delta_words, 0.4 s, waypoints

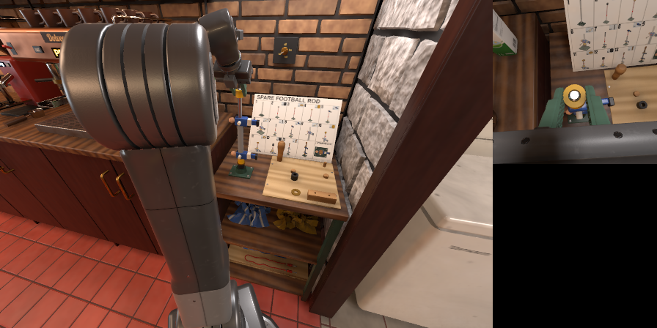R -24 179 679, 17 77 62, 96 0 -26, 26. Base. Camera 530, 0 58 81, 100 0 0

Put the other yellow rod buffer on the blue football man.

R down 70 tipaway 0 close 26 B500500500
